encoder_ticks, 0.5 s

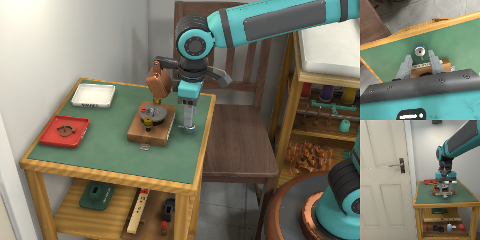R joints -3 -7 113 0 73 13, 576 26 895, 0 -1 -100, 17 99 -1, 40. Camera 592 865 1523, 1 -79 -61, -100 -4 3
2014,1973,3339,2044,2880,2195,40

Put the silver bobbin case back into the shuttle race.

2015,1973,3347,2050,2872,2177,40
